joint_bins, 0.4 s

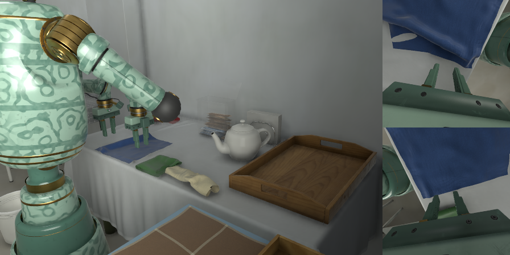R joints 49 29 -75 110 86 -114 23, 356 -95 57, -1 1 -100, 100 -1 -1, 34. L joints 49 37 -77 115 85 -110 22, 350 133 60, 1 0 -100, -100 -5 -1, 34. Torso joints 346. Base. Camera -338 -1048 495, 68 66 -31, 68 -73 -5

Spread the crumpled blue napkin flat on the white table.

141 105 146 65 131 137 80 78 141 111 139 80 136 135 113 80 128 128 128 128
